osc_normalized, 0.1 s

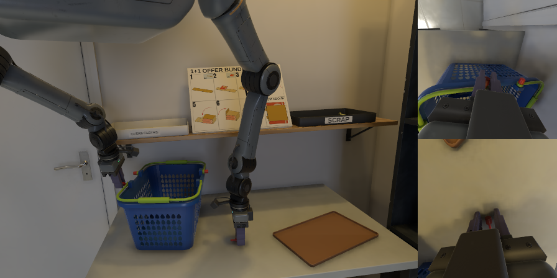R 157 -426 814, 0 0 -100, -84 54 0, 30. L 462 -97 1015, 28 -20 -94, 76 -55 34, 13. Base. Camera -467 66 1372, 83 -51 -23, -53 -85 -5

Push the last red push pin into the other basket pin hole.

[0.000, 0.000, 0.000, 0.000, 0.000, 0.000, 0.93, 0.000, 0.000, 0.000, 0.000, 0.000, 0.000, 0.99, 0.000, 0.000, 0.000]
